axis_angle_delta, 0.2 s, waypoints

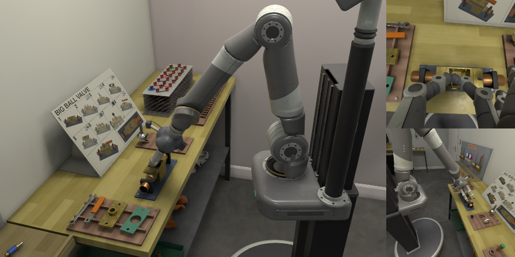R 529 -102 95, 51 -14 -85, -26 -97 0, 0, tips 0 -10 176, 30 116 164, 0 9 178, -30 112 167. Base. Camera 306 1044 932, 5 -85 -52, -100 -3 -4

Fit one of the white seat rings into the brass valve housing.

position: 0.0 0.1 0.0; rotation: -0.37 0.91 -0.19 0.9; thumb: 0.0 0.3 -0.1; index: 0.0 -0.6 0.4; middle: 0.0 -0.5 -0.1; ring: 0.0 0.0 0.0
base: 0.0 0.0 0.0
